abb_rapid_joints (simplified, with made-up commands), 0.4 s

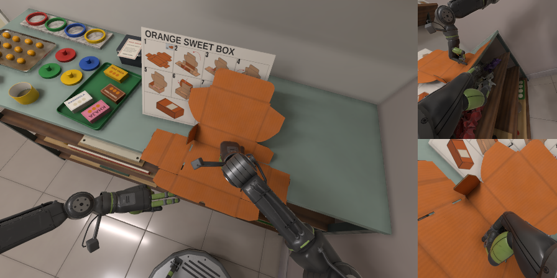R joints 84 -10 -81 64 56 -73 48, 530 185 875, -5 -2 -100, 89 45 -5, 0, tips 21 44 80, 18 45 123, 6 44 74, -10 40 66, -22 38 60. L joints 72 111 -104 130 143 -21 -82, 294 316 806, 24 -24 -94, -65 68 -34, 54, tips 34 -78 99, 27 -144 97, 5 -152 104, -9 -38 59, -21 -38 55. Torso joints 313. Base. Camera 276 140 1510, 43 19 -89, 51 -86 6
T_ROB_R: MoveAbsJ [84.4,-9.9,-80.9,63.5,55.9,-72.6,48.4], v10, fine, tool0;
T_ROB_R: g_MoveTo 0.0;
T_ROB_R: Set_thumb [21.0,44.2,80.3];
T_ROB_R: Set_index [17.7,44.7,123.4];
T_ROB_R: Set_middle [6.4,43.6,74.3];
T_ROB_R: Set_ring [-10.0,40.0,66.4];
T_ROB_R: Set_little [-22.5,38.3,59.6];
T_ROB_L: MoveAbsJ [71.7,111.1,-104.5,130.2,143.2,-20.5,-82.1], v10, fine, tool0;
T_ROB_L: g_MoveTo 54.2;
T_ROB_L: Set_thumb [34.0,-78.4,98.6];
T_ROB_L: Set_index [26.9,-143.6,96.7];
T_ROB_L: Set_middle [5.0,-151.6,104.0];
T_ROB_L: Set_ring [-9.4,-37.6,59.1];
T_ROB_L: Set_little [-21.1,-37.7,54.7];
Set_torso [313.4];
Set_base [0.0,0.0,0.0];

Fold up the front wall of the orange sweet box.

T_ROB_R: MoveAbsJ [83.3,-10.3,-81.8,63.0,55.6,-72.1,48.5], v20, fine, tool0;
T_ROB_R: Set_thumb [21.1,44.4,79.8];
T_ROB_R: Set_index [14.7,61.1,127.6];
T_ROB_R: Set_middle [6.4,43.6,74.2];
T_ROB_R: Set_ring [-10.1,40.1,66.6];
T_ROB_R: Set_little [-22.4,38.3,59.5];
T_ROB_L: MoveAbsJ [56.8,111.0,-76.4,132.3,127.0,-25.9,-55.7], v300, fine, tool0;
T_ROB_L: g_MoveTo 57.9;
T_ROB_L: Set_thumb [33.3,-78.2,98.5];
T_ROB_L: Set_index [26.8,-143.6,96.7];
T_ROB_L: Set_middle [1.8,-159.3,94.2];
T_ROB_L: Set_ring [-9.6,-38.1,59.2];
T_ROB_L: Set_little [-20.8,-37.7,55.1];
Set_base [0.0,0.1,0.0];
